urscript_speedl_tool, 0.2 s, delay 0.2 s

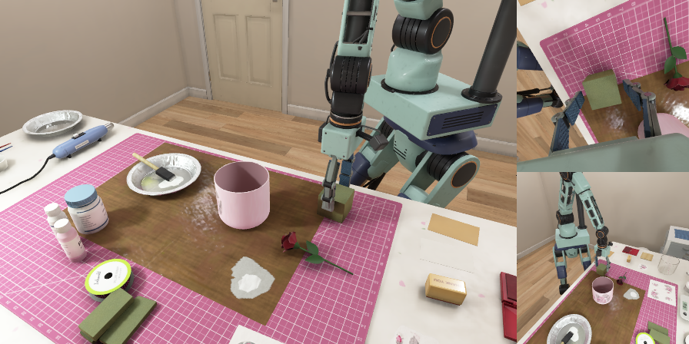R 168 488 615, 1 100 0, -55 1 -84, 89. Camera 553, -2 57 82, 100 4 0

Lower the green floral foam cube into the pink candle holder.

speedl(in_tool([0.000, 0.000, 0.000, 0.00, 0.00, 0.00]), a=5)
rq_move(156)
